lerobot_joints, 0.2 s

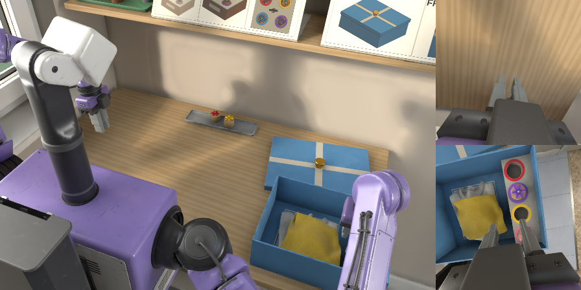R joints 112 127 100 127 -40 -126 45, 285 -522 143, 32 0 -95, 0 -100 0, 42. L joints 168 23 7 116 -5 -65 -57, 438 257 112, 1 -9 -100, -100 0 -1, 16. Torso joints 567. Base. Camera -329 -423 841, 72 28 -64, 37 -93 1
{"right_j1.pos": 111.6, "right_j2.pos": 126.9, "right_j3.pos": 100.2, "right_j4.pos": 127.1, "right_j5.pos": -39.8, "right_j6.pos": -125.7, "right_j7.pos": 44.7, "right_grip.pos": 45, "left_j1.pos": 168.5, "left_j2.pos": 23.0, "left_j3.pos": 6.6, "left_j4.pos": 116.4, "left_j5.pos": -5.2, "left_j6.pos": -65.0, "left_j7.pos": -56.7, "left_grip.pos": 17, "t1.pos": 566.7, "forward.pos": 0.0, "left.pos": 0.0, "turn_left.pos": 0.0}

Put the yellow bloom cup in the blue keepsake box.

{"right_j1.pos": 111.3, "right_j2.pos": 120.5, "right_j3.pos": 98.8, "right_j4.pos": 129.5, "right_j5.pos": -42.5, "right_j6.pos": -121.4, "right_j7.pos": 51.0, "right_grip.pos": 48, "left_j1.pos": 168.4, "left_j2.pos": 23.0, "left_j3.pos": 6.6, "left_j4.pos": 116.5, "left_j5.pos": -5.3, "left_j6.pos": -65.0, "left_j7.pos": -56.8, "left_grip.pos": 17, "t1.pos": 566.9, "forward.pos": -0.1, "left.pos": 0.0, "turn_left.pos": 0.0}
